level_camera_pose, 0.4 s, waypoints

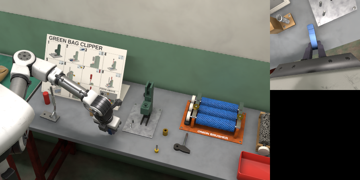R -100 1232 1046, 13 96 25, 89 0 -46, 18. Base. Camera 1291, 0 69 73, 100 -1 0
R475808512513596525589500454018 B500500500

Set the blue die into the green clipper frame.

R500806510510596526594500466000
